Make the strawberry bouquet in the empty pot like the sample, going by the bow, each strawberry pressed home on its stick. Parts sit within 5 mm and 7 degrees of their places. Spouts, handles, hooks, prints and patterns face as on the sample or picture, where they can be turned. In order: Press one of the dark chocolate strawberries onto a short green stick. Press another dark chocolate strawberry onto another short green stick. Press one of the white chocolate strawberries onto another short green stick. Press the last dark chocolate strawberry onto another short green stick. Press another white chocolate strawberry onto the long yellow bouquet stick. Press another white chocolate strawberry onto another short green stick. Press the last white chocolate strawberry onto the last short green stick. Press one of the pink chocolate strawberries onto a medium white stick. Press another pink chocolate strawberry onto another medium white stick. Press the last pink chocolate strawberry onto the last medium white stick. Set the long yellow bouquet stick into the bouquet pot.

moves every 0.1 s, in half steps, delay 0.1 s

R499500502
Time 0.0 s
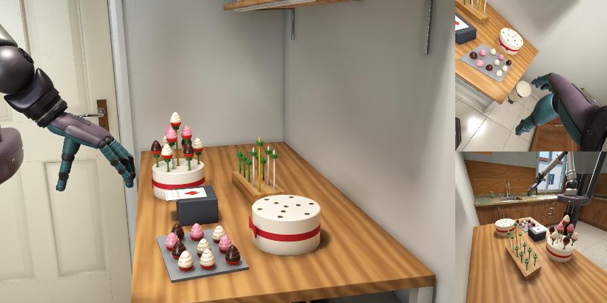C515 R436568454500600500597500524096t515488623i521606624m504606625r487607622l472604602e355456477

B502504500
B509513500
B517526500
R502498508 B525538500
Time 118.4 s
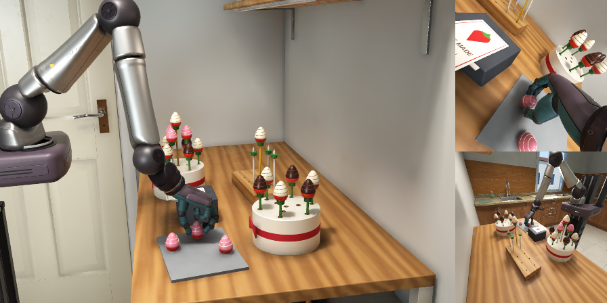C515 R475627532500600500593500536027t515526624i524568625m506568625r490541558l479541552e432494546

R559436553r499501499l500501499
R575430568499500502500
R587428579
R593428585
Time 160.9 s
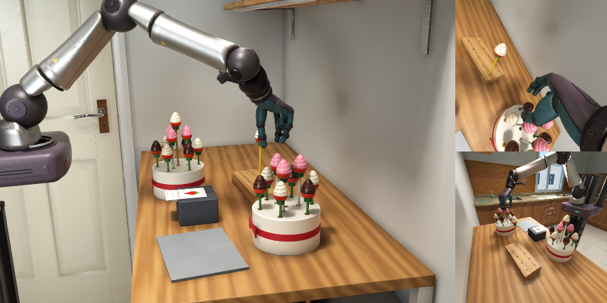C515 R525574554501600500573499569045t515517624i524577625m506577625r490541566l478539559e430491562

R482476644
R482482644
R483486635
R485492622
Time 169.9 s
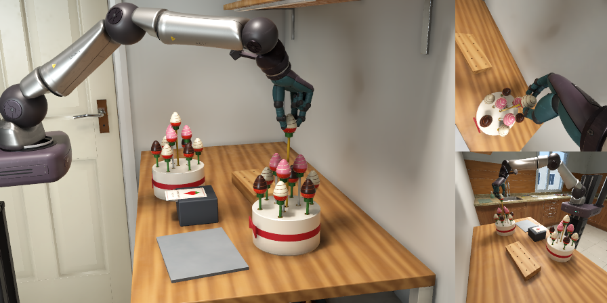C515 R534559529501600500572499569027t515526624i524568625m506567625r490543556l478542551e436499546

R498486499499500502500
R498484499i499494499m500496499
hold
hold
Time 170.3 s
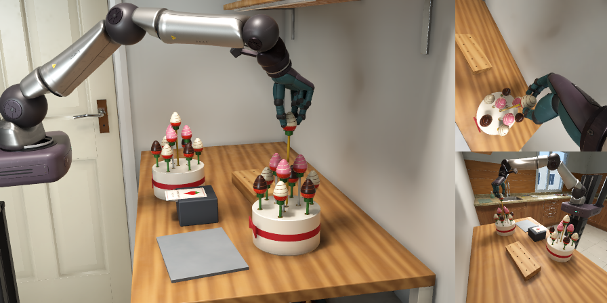C515 R534557529501600499572500569027t515525624i524568625m506567625r490543556l478542551e437499546

R497496501
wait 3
R497500505
R496502509
R497506512
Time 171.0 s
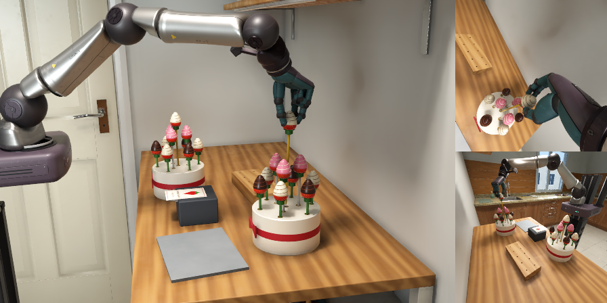C515 R534557529501600499572500569027t515526624i524568626m506568625r490543556l478542551e437499546

R497510508
R498512503
R497514501
R497514501
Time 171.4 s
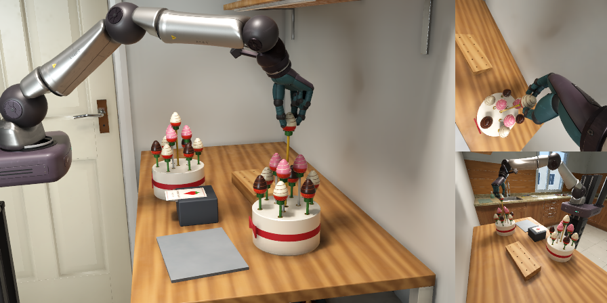C515 R534558531501600499572500569027t515526624i524568626m506568625r490543556l478542551e436499547

R497510501
R497506501
hold
hold
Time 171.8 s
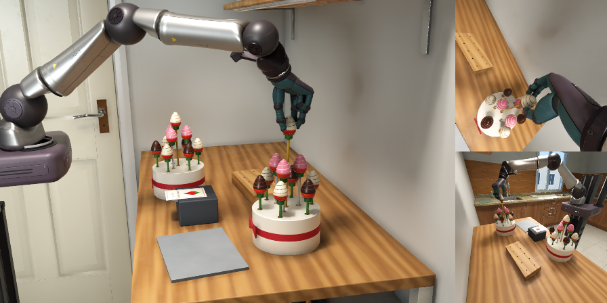C515 R534560531501600499572500569027t515526624i524568626m506568625r490543556l478542551e437499547

hold
R496520499
R494540498
R494558498
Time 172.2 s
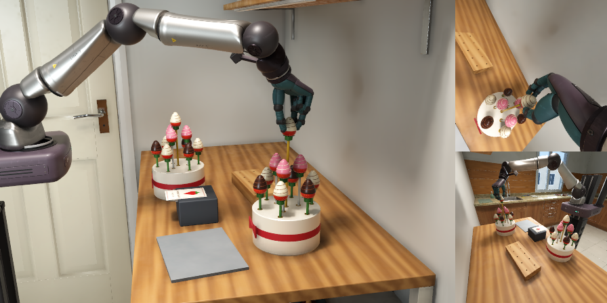C515 R534562531501600499572500569027t515526624i524568626m506568625r490543556l478542551e437499547

R493560500
R496552499
R496540499t501508499i499494499m500496499
R496526499t500503500i500498500m500499500
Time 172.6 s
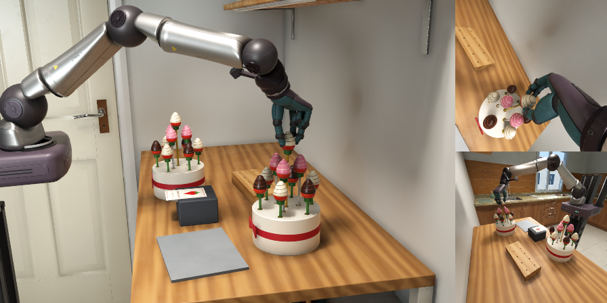C515 R533570530501600499572500569027t515526624i524568626m506568625r490543556l478542551e438501547

R496514499t500499500i500501500m500501500
Rt500497500i500504500m500504500
R497502501t500495500i500506500m500505500
Rt500493500i500508500m500508500r500498504l500499504
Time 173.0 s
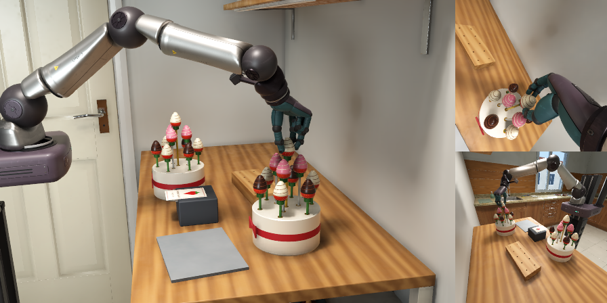C515 R533574530501600499572500569032t515523624i524571626m506570625r490543556l478542551e438501547

Ri500505500r500499504l500499503
Rr500498507l501498506
Rl500499503
R497494501r500500503l500500503
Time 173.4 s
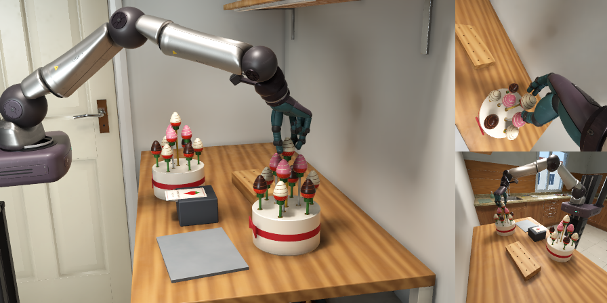C515 R533574530501600499572500569045t515517624i524577626m506577625r490541562l478540556e438501547

R497476501r500500502l500500502
R497452501r500500502
R497420505e490484505
R494400513r500500502l501500501e486478510
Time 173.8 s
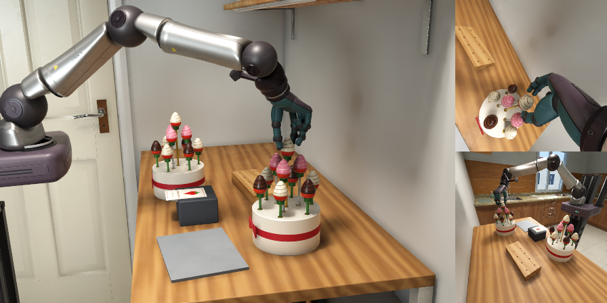C515 R533570530501600499572500569045t515517624i524577626m506577625r490541565l478539558e438501547

R490404541502500501500e480470527
R485418574
R479448601
R477468616
